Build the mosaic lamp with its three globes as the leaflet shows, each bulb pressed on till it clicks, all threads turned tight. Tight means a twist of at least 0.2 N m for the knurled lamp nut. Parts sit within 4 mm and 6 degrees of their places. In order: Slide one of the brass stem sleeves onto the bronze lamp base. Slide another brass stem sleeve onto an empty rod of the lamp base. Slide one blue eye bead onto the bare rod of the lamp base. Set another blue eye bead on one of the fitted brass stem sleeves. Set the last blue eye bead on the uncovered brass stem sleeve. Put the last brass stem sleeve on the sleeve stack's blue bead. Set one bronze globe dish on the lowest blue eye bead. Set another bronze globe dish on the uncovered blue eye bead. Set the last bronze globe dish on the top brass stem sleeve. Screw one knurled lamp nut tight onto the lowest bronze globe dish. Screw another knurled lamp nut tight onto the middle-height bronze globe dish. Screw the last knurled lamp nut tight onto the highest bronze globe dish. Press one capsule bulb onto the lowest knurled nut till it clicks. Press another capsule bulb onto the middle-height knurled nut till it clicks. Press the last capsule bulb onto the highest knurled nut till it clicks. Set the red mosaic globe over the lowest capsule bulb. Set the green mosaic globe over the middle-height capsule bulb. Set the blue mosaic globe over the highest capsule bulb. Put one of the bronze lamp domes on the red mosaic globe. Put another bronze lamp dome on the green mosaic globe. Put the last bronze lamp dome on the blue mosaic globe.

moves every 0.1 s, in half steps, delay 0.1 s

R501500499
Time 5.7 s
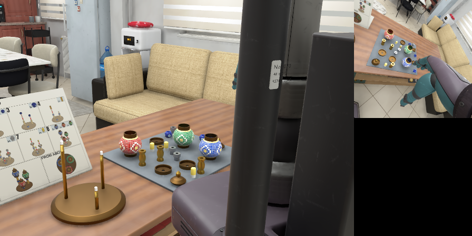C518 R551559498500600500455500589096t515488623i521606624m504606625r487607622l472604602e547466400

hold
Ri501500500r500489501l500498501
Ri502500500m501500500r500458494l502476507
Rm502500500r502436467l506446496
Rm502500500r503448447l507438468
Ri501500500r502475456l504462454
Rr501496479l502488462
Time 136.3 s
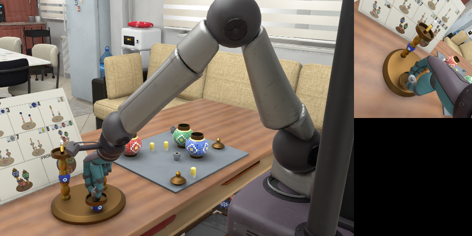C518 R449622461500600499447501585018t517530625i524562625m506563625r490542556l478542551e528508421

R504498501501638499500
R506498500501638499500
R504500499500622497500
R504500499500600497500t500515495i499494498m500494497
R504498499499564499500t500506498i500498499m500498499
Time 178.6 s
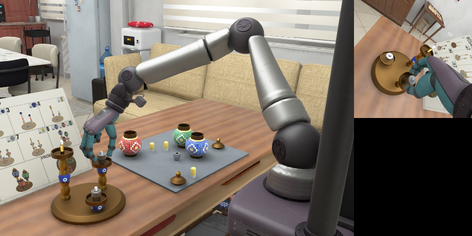C518 R447608489501600502426502433034t515522624i523571625m506571625r490540566l479539560e547525508

R504500504496370499500t500504500i500496500m500495500
R504500501497388497500
R504498499497420497500t500504500m500495500
R504498499499452499500t500504500i500496500m500495500
Ri500496500m500495500
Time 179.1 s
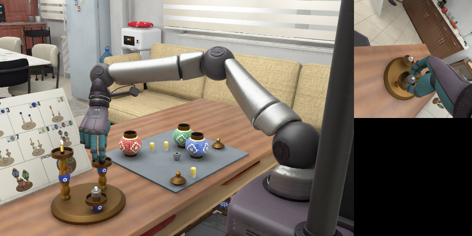C518 R447607489500600501503501400026t515526624i523568625m506566625r490540566l479539560e530544511

Rt500504500m500495500
Rt500499500i500496500m500500499
Ri500496500m500501499
R501500501500504500500t500501500i500501500m500498499
R501500501500526500500t500508498i500498499m500494499r500500499l500500499
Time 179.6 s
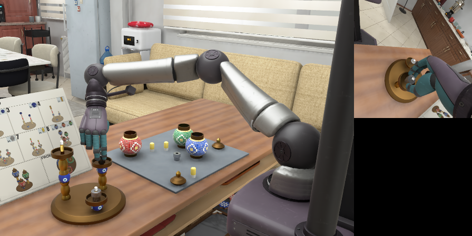C518 R447607489500600500513500401022t515527624i524563625m506565625r490540566l479539560e527545510

R501498501500552500500t501512497i499496498m500493498r500500497l501500497
R503498500500586500500t501513497i499494499m500492498
R503498500500614500500t501513497i499494499m500492497r500500497
R503498500500632500500t501514496i499494498r500500497l501500497
R504498501499638501500t501517495i499493497m499491496
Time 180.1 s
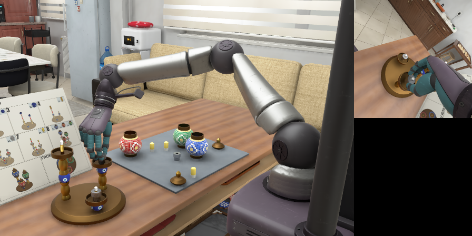C518 R447608489501600501463501407019t515529624i524563625m507563626r490540563l479539557e537538513

R504498501500640503500t502518495m499490496r500500497
R504500499500640503500r500500497l500500498
R504500499501628501500l500500498
R504500499501616501500i498493498r500501497l500500498
R504500501501604501500
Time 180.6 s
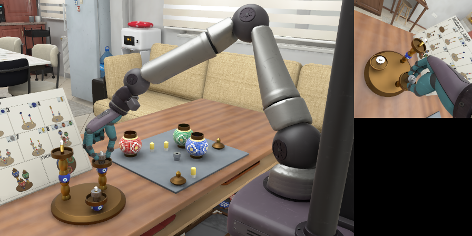C518 R447608489502600500403502477018t514530624i524562624m506563625r491540559l479539553e549513496

R504498501501592504500e456440341
R504498501501584504500t504517495r499501499l500501499e455460354
R503498500501580501500e455476365
R503498500501580501500e455488374
R503498500503584500500m500490496r500501499l500501499
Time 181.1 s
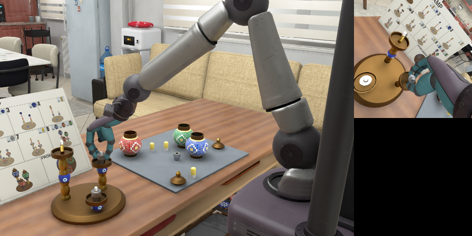C518 R447608489501600499408501540018t515530624i524563625m506563625r490542557l479540552e540500465

R503498500503588500500e454508392
R503498500503596500500
R503498500503612500500
R503498500503626500500
R503496500503636500500
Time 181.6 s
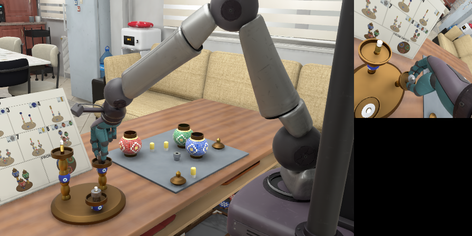C518 R447608489500600499454501589018t516530624i524563625m506562625r490542556l478541551e531502444

R503498500504640499500
R503498500504642499500
R501498499503634497500
R501498499501616499500
R501498499501588499500t502511497i499496499m500495498
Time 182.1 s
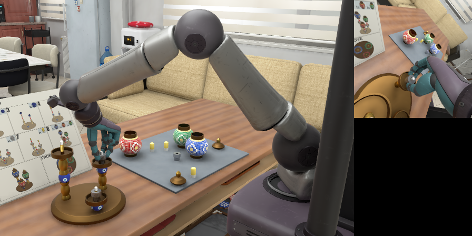C518 R447608489500600500548500588018t515529624i523562625m506562625r490542556l478541551e513516436

R501498499500552500500t501502500i500499500m500499500
R503498500499514499500t501498500i500502500m500501500
R503498500499476499500t501496500i500504500m500503500
R501498499500442500500t501494500i500508500m500508500r500499502l500499501e535462492
R503498497500406500500t501494499m500509499r500497503l501498503
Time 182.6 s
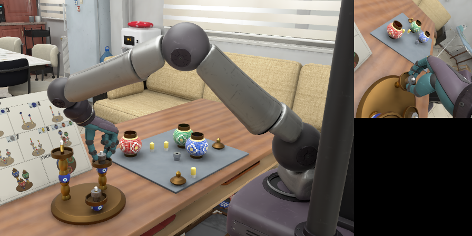C518 R447608490500600500565500576024t515525624i524565625m506565626r490542556l478541551e507522437

R504498499500382500500t500497500m500506500r500499506l500499505
R504496499500366500500r500499504l500499504
R503498497500360500500m501500500
R501498496500358500500t500501500r500501504l500500503
R504498496501364501500
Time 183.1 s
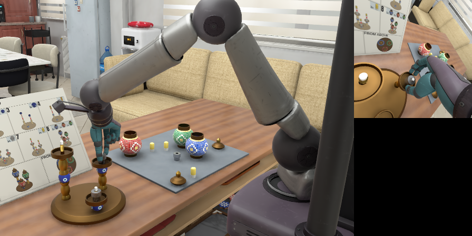C518 R447608490501600499485501599035t515521624i524571625m506572625r490540562l478539556e522508438

R504498496501378501500r500501503
R504498499500394503500r500500502l501500502
R503498500499404501500r500499501
R501496501500412503500e547492612
R503494503500418503500e547502621
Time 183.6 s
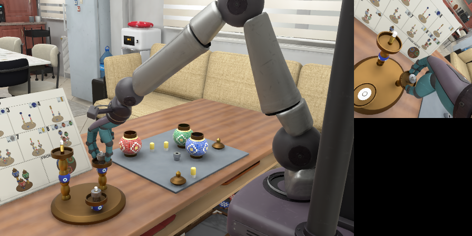C518 R447609489502600500421502562034t515522624i524571625m507572625r490541566l479539559e535500453

R501494501500420503500e549514628
R501496501499418501500
R500494503497412503500e552552662
R500492503497406503500
R500490503497394503500
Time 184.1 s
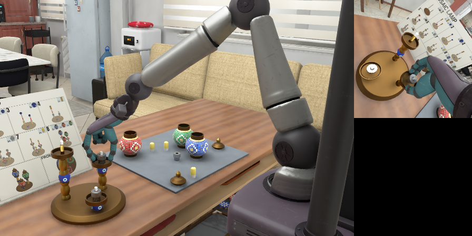C518 R447609489502600501400502500034t515522624i524571625m507572625r490540566l479539560e544504479

R500490503497380503500
R501492504496368501500
R502494507496362501500
R503496506494360500500
R504498504494358500500t500502500i500499500m500498500
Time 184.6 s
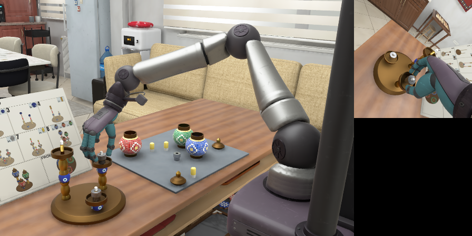C518 R447608489500600502437502423034t515522624i524571625m507572625r490540566l479539560e547526509

R504500501496372499500t500505500i500496500m500495500
R504500501497392497500
R504500501497426497500t500504500i500496500m500495500
Rt500504500i500496500m500495500
Rt500504500i500496500m500495500
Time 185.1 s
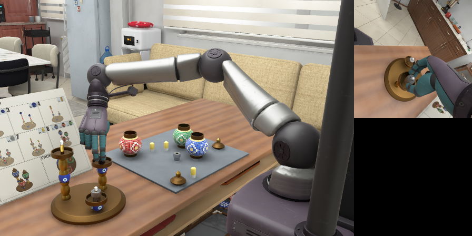C518 R447608489500600500509500400024t516527624i524566625m507566625r490540566l479539560e529544511

Rt499504500i500496500m499500500
Rt499499500i500498500m500501500
Rt500506498m500496498
R503500500500506500500t501512497i499496499m500492498r500500497l500500497
R503498500501528501500t501511497m500493498
R503498500501558501500t501512497m499493498r500500497l501500497
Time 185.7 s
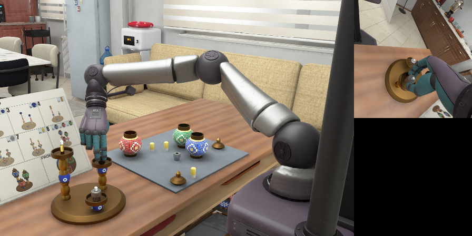C518 R447608489500600500512500401020t515529624i524564625m507564625r490540565l479539559e527546511

R501498499501594501500i499495498r500500497l501501498e584452523
R501498499500618500500t501512496r500500497l501501498
R501498499499634501500t501514496i499494498m500492497l500500498
R503498500499638501500t501516495r500500497l500500498
R503498500500640503500t501517495i499494498m500492496l500500498
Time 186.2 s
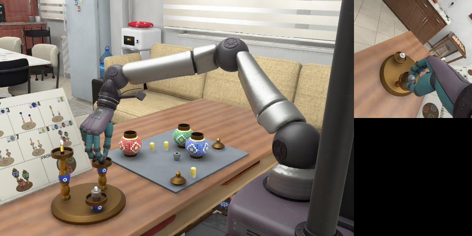C518 R447608489501600501459501409019t515530624i524563625m506564625r490540561l479540555e543534513

R503500500500638503500m500491496r500501497l500501498
R503500500500626503500i499494498l500501498
R503500500501612501500t503517495
R503498500501600501500r499501499l500501499
R503498500501590501500e452440337
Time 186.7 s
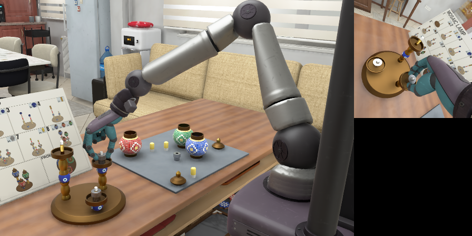C518 R447608489502600500401501489018t514530624i524562624m506564625r491541557l479541552e547508489

R503498500501584501500e452462351
R503498500501580501500r500502499e454478364
R503498500501582501500e452490371
R503498500503586500500
R501498501503588500500
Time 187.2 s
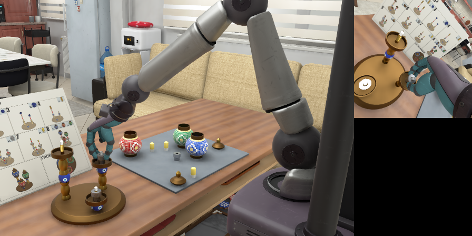C518 R447608489501600498412501548018t515530624i524563625m506564625r490543556l478542551e538500460

R501498501504600499500e444524402
R501496501504616499500
R501498501504632499500
R501496501504638499500
R501498501504640499500
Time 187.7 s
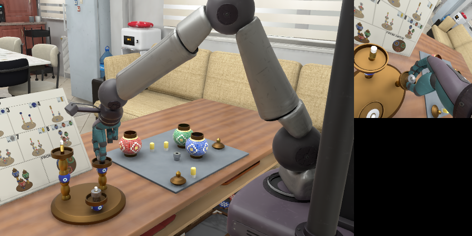C518 R447608489500600498460502592018t516530624i524563625m507564625r490543556l478542551e527505440

R503498500503642497500
R501498499501630496500t501518494m499493497
R501498499501608496500m499493498
R503498497500574497500t501508498i500498499m500497499
R504498499500540497500t501499500i500501500m501500500
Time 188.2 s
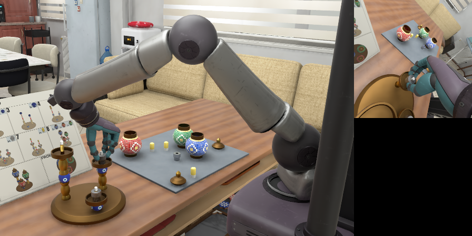C518 R447608489499600500559501581018t515529624i524562624m506563625r490543556l478542551e509520436

R504498499500502497500t501497500i500502500m501502499
R503498500500466497500t501496500i500504500m500504499
R501498499500430500500t501495500i500507501m500507500r500498502l500499502e544454489
R501498499500398500500t500495500r500497504l501498503
R503498497500374500500t500497500i500504501r500498507l500498506
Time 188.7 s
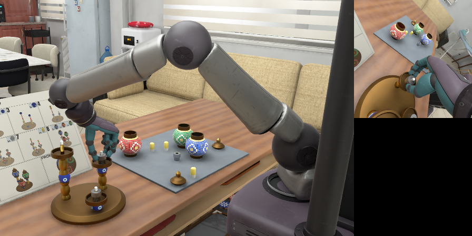C518 R447608490500600500559500581028t515524624i524566625m506568624r490543556l478542552e509520436

R501498496500362500500t500499500i500502500l500500504
R503498494500358500500t500501500r500499504l500500503
R504498496500358500500r500500502l500500502
R504498496501368501500r500500502
R503498497501382501500r500500502
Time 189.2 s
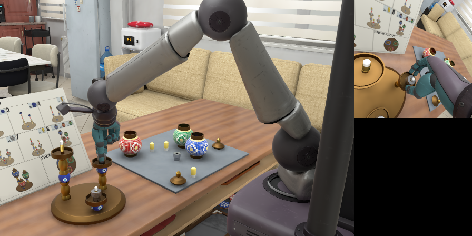C518 R447608490501600499479501598034t515522624i524571625m507571625r490540563l478540557e526505440

R503498497501396501500l501500501
R501496499500406503500r500500501
R501496501500414503500e549494617
R500494503500418503500l500499501e548506626
R501494501499420501500e548518635
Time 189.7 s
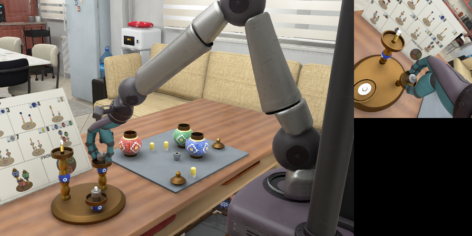C518 R447609489501600500413501549033t515522624i524571625m507571625r490540566l479540559e538500458

R501496501499414501500
R500494503499410501500
R500492503497402503500e551582672
R500488503497388503500
R500490503496374504500
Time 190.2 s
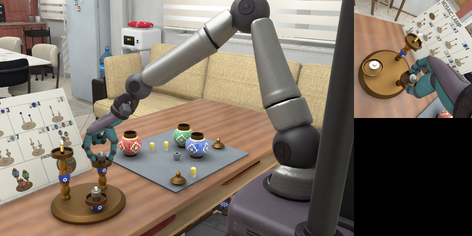C518 R447609489502600501401502489033t515522624i524571625m507571625r490540566l479539560e547508488

R499490504494364503500
R500494506496360501500
R501496504496358501500
R503498503497362500500t500505500i500496500m500496500
R504500501496378499500
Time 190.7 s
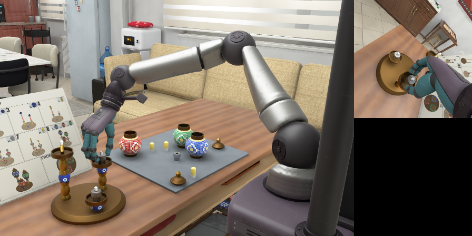C518 R447608489500600502450501413033t515522624i524571625m507571625r490540566l479539560e543534513

R504500501497400497500i500496500m500496500
R506500500497436497500t500504500i500496500m500496500
Rt500504500i500496500m500496500
Rt500499500i500496500m500496500
Ri500496500m500501500
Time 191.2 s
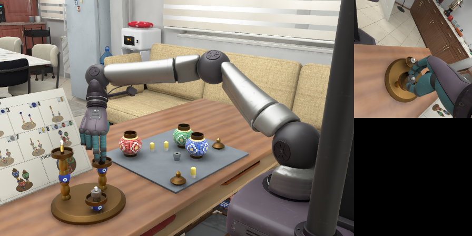C518 R447608489500600500511500401022t515528624i524565625m507565625r490540566l479539560e528546511

Ri500495500m500501500
Rt500504500i500499500m500499500
R501498501500512500500t500510498i499497499m500495499r500500498l500501498
R501500501500536500500t501513497i499496498m499493498r500500497l501500497
R501498501501568501500t501513497i499494498l501501497
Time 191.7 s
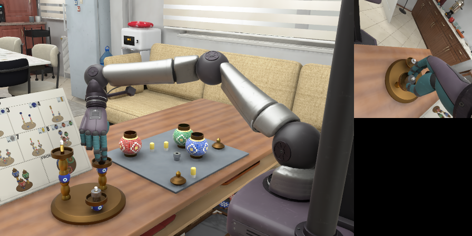C518 R447608489500600500513500401021t515527625i524562626m507565625r490540566l479539560e527546511

R503498500501600501500t501514496i499493497m499493497r500500497l501501497
R503498500501622501500t501517495i498491497m500491497r500500497
R503498500499634501500t501518494m500491496l500500498
R501498501499640501500t502520493i498490497m500490496r500500497l500500498
R503498500499640501500t502522492i498489496m499489495l500500498
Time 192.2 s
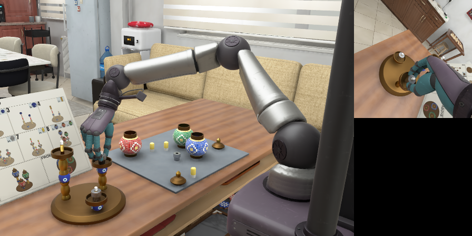C518 R447608489501600501447501415018t515530624i524562625m506563625r490540561l479540555e543533512

R503500500500634503500t502523491m499488495r500501497l500501498
R503500500500620503500l500501498
R501500501501610501500l500501498
R503498503501598501500t502523492r499501498e456424338
R503498503503588503500e453446344
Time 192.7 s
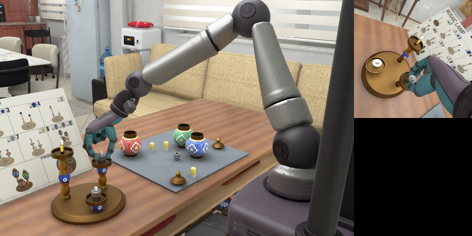C518 R447609489502600499400501491017t515530624i523561625m506563625r490541557l478541552e547508488

R504498501503582503500e454466355
R504498501501580501500r500502499e454480364
R504498501501582499500e454492375
R504498501501586499500
R503498503503592500500e451512398
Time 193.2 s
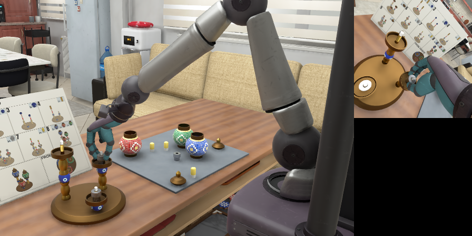C518 R447608489500600499410501545017t515530624i523562625m506563625r490542556l478541551e538500459

R503498503504606499500
R503498503504622499500
R503498503504634499500
R504498501504638499500
R504498501503640500500
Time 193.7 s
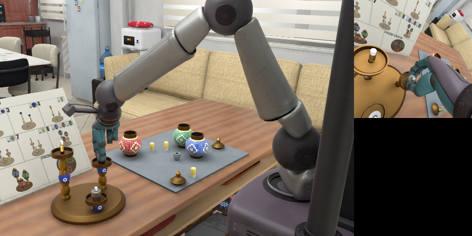C518 R447608489500600499473501596017t516530624i523561625m506563625r490543556l478541551e526505441

R506498500501636499500
R504498499501620499500
R504498499500596497500t501518495i499493498m500492497
R504498499499560499500t501506499i500498500m500497499
R506498497499526499500t502499500i500502500m500500499
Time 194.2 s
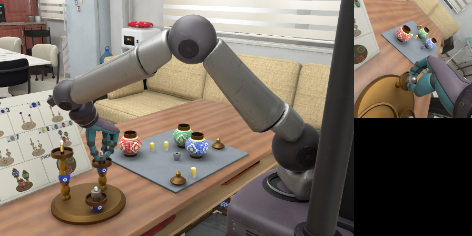C518 R447608489499600501559500581018t512529624i524561624m506564625r490543556l478541551e509520437

R506498497499488499500t504497500i499504500m500503500
R504500499499456499500t503495500i499505500m500505500
R501498499500422500500t502494500i500508500m500507501r500498504l500500503
R500498500500394500500t501496500i500507500l500499503e569434497
R501498499500378500500r500498507l501498506
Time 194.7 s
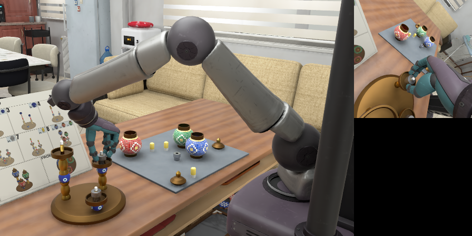C518 R447608489500600500552500586029t515524624i523567625m506568625r490543556l478541552e510518437

R501498499500370500500r500500504
R501498496500366500500r500500502l500500503
R501498496499368501500t500505501i500497501m501495500r500499504l500500503
R503498497499384501500
R503496497500408503500t500505500i500496500m500495500
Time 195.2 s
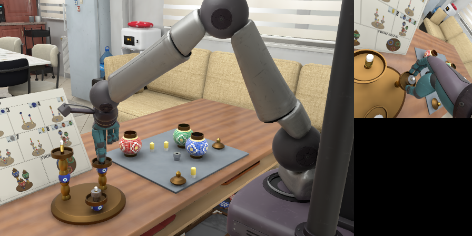C518 R447608489501600500474500597034t515522624i523572625m506571625r490541563l478540557e527504441

R501494499503442503500t500506500i500494500m500494500
R501496499501470501500t500506500i500494500m500495500
Rt500502500i500495500m500497500
R503498500499496501500t500503499i500498499m500498499
Rt500512496i500495498m500494497r500501499l500500499
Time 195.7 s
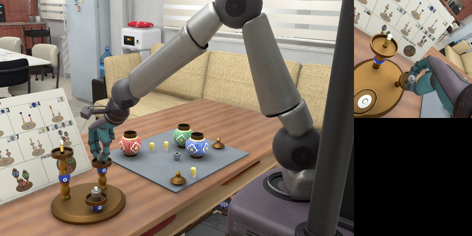C518 R447608489501600501430500571021t515528625i524564626m506564626r490540566l478539560e533501448

Rt501522493i499490497m499489495r500500497l500500497
Rt502528490i498487496m499486494l501500497
R500498500500510500500t502520494i498490497m499489496r500500497
R501498501500528500500m500490496r500500497l501501498
R501498501500552500500l501501498
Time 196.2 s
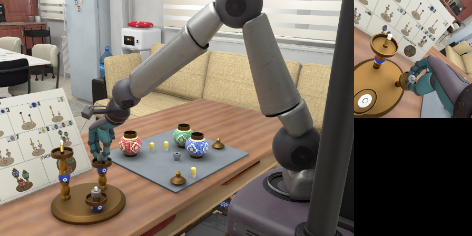C518 R447608489500600500429500571018t515530624i524563625m506563625r490540563l479539557e533501448

R501498501500574500500t503523492i499490497m500489495r500500497l500500498
R503498500500592500500t505525491i498489497m499487495r500500497l500500498
R503498500501600501500t507528490i498488496m499485494l500500498
R503498500503596500500t509528489r500501497l500501498
R503498500501582499500t511528490m500485493l500501498e446540481
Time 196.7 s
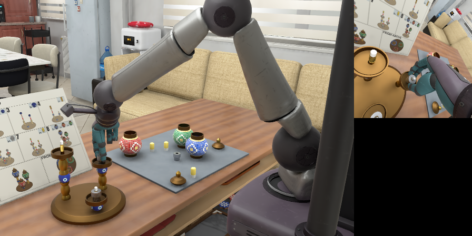C518 R447608489500600499467501594017t510530624i524562625m506563626r490540559l479540554e526505439

R504498501501560499500
R506498500500536500500t513528489r499501499l500501499
R506498500
Rt512527489m498483492r500502499
hold
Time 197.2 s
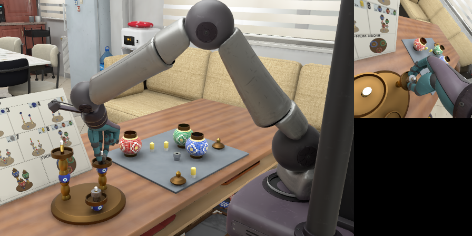C518 R446608489500600500513500599017t513531624i524561625m508565626r490541557l478542551e518511437

hold
Rt504514496i499495498m499490496
R507498501499498499500t499500500i500499500m501500500r500499500
Rt499498500i500502500m500502500
R506498500500496500500t499496500i500504500m500504500
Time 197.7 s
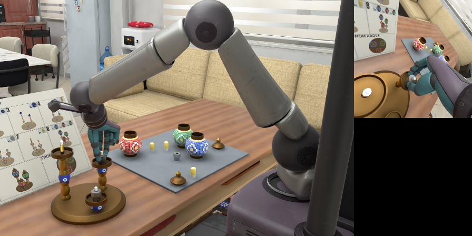C518 R446608489500600500514500599019t514530624i525561625m508566626r490542556l478542551e518511437

R504500499500482500500t499492500i500509500m499508500r499499502l500499501
R503498500500462500500t500492499i499510500m499505499r500499506l500500503
R501498501500436500500t501495500i499507500l500499504
R503498500500416500500t501499500i499502500m499499499
R503498500500404500500r500500502l501497504
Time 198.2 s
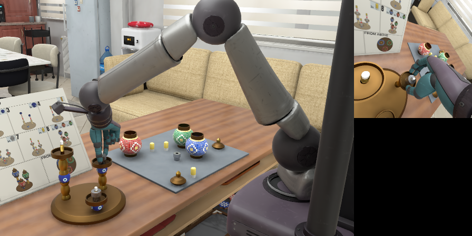C518 R447608489500600500490500599036t514521624i524572625m507572625r490541562l478541555e521508438

R503498500500400500500t501506500i500496500m500495500r500499504l501498505
R501498499499410501500m500495500
R504498499500428503500i500496500m500495500
R503496500500454503500t500504500i500496500m500495500
Rt500503500i500496500m500495500
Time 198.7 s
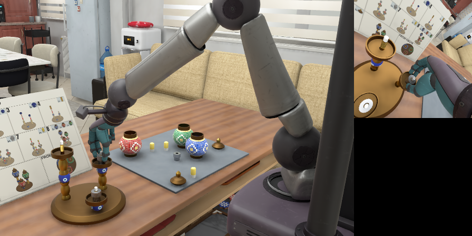C518 R447608489501600500434500575025t515527624i524568625m506567625r490540566l479539560e532502446

Rt500504500i500496500m500495500
R503498500t500499500i500496500m500500499
Ri500496501m500501500
Ri500496500
R503498500500508500500t500506499i500499499m500497499
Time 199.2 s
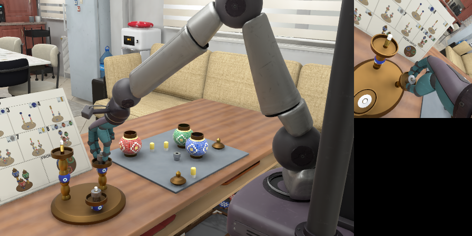C518 R447608489500600500429500570022t515527625i524563626m506565625r490540566l479539560e533501448

R503498500500522500500t501515496i499495497m500493497r500501498l500500498
R503500500500540500500r500500497l501500497
R503498500500558500500t501515496i499494498m499492497
R503498500500572500500t502516495i498493498m499490496r500500497l501501497
R504498501500580500500t504519494i498492498m499489496r500500497e456528465
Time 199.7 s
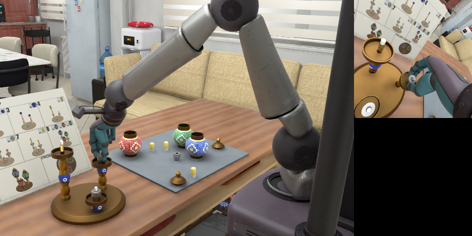C518 R447608489500600500448500585018t513530624i524562625m506565625r491540563l479539557e531502444

R504498501501576499500t507521493i498491497m499488495l500500498
R504498501501566499500t509523492i498490496m499486494r500500497l500500498
R507498501501548499500t512524491i497490496m499485494l500500498
Rr499501497l500501498
Rt514524492l500501498
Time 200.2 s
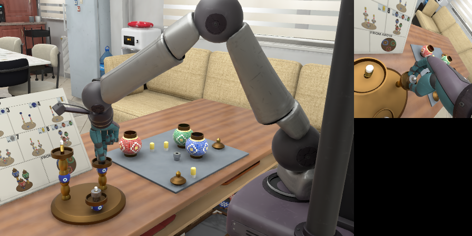C518 R446608489500600500491500600016t508532623i525560624m505565625r491540559l479540554e523507438

hold
R507498501t515524491i497489496r500501499l500501498
R507498501500502500500
hold
Rt513525490i497486495m500489495r500501499l500501500
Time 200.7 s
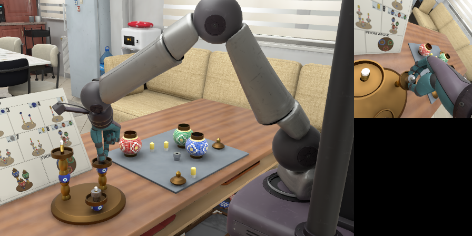C518 R447608489500600500494500600016t511531624i524562625m505562625r490542557l478541551e522508438

Rt510519494i498490497m500492497
Rt504507499i499496499m500497499
Rt500499500i500501500m500501500r500499501l500499500
R500498500500500500500t500497500i500503500m500503500
Rt501495500i500505500m500505500
R503488500t503492500i500509500m500508500r500500503l500500501
R506474503t504494500i500507500r500500504l501498505
R514448514t503495500m501505500r500499503
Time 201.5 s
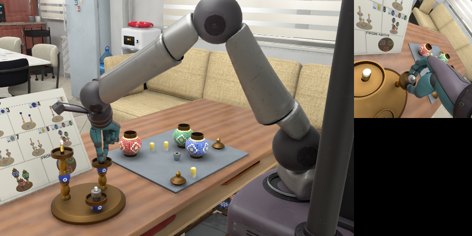C518 R447608489500600500494500600028t511525624i524568625m505568625r490541558l478541551e522508438

R527432529500494500500t502500500i500499500m501500500r500499506l501499503
R550450554500482500500i500499500l500500502
R571482574500468500500m500499500
R578512583500460500500r500500502l501499502
R579526582500456500500t500499500i500502500m500502500l500500502
